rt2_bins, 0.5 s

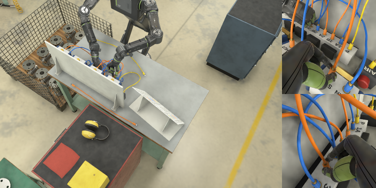R 646 63 861, 70 -21 -68, 4 96 -26, 2, tips 13 34 125, 17 57 126, 7 45 62, -10 43 56, -22 42 51. L 648 295 1021, 64 38 -67, 10 82 57, 2, tips 16 -34 124, 16 -58 125, 6 -45 63, -10 -43 56, -22 -42 51. Base. Camera 1389 955 2550, -42 -24 -88, -54 84 3

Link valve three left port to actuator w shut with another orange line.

0 135 128 127 128 128 128 255 128 130 126 129 125 126 128 128 128 128 128 128 128 128 128 135 127 128 128 128 128 254 129 119 123 130 136 123 128 128 128 128 128 128 128 128 128 128 128 128
